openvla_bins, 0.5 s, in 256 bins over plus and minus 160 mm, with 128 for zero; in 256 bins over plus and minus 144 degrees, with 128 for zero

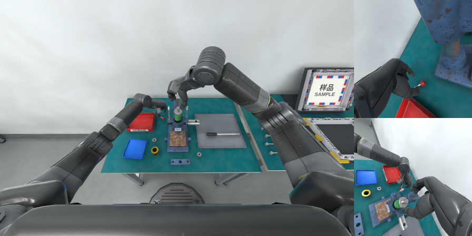R 4 -68 501, 0 61 79, -64 -61 47, 49, tips 15 15 125, 24 79 126, 7 79 126, -10 40 66, -22 39 59. L -104 -31 822, 0 61 79, -64 61 -47, 20, tips 15 -22 125, 15 -71 126, 6 -43 74, -10 -41 66, -22 -39 59. Base. Head 0 52. Camera 1444, 0 -61 -79

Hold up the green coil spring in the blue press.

129 139 143 128 128 128 131 128 128 128 128 128 128 128 128 128 128 128 128 128 128 128 128 128 128 128 128 128 53 128 128 128 128 128 128 128 128 128 128 128 128 128 128 128 128 128 128 128 128
